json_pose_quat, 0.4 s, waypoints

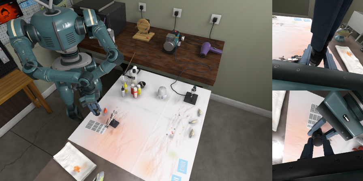R 503 108 970, 0 -1 -100, -98 22 -1, 25. L 513 112 919, 89 32 -34, 34 -94 1, 30. Camera 1151 163 1723, -65 21 -73, 32 95 -2
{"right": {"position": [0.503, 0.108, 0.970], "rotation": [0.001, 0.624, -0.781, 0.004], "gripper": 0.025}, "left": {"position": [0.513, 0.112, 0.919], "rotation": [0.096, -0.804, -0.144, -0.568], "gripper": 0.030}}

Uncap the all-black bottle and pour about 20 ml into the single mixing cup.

{"right": {"rotation": [0.001, 0.855, -0.519, 0.002], "gripper": 0.018}, "left": {"position": [0.513, 0.111, 0.919], "rotation": [0.085, -0.809, -0.123, -0.568], "gripper": 0.020}}
